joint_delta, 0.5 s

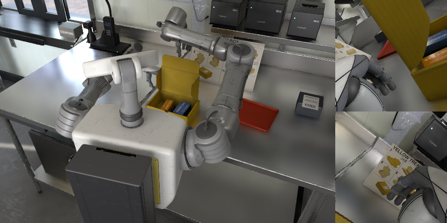R joints 100 32 -72 85 66 -91 83, 747 10 320, 0 0 -100, 98 -18 0, 61, tips 12 12 134, 25 89 135, 6 89 135, -11 90 131. L joints 67 31 -35 46 104 -80 -65, 778 150 61, -6 -27 -96, -12 96 -26, 53, tips 13 -16 134, 24 -86 136, 6 -86 135, -11 -86 131. Torso joints 732. Base. Camera -537 -279 973, 75 22 -62, 27 -96 -1

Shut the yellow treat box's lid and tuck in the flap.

R499499500501499501501499t500500500i500499500m500500500r500500500 L514426519410562464387499t500500500i500500500m500500500r500500499 T501 B500500500
